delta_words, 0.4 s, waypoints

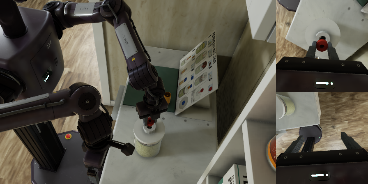R -92 729 305, 0 100 0, -24 0 -97, 110. L 69 856 532, -1 100 0, 94 0 35, 32. Base. Camera 1095, 2 78 62, 100 -2 0

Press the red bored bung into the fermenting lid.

R right 0 L left 1 down 1 away 2 close 31 B500500500
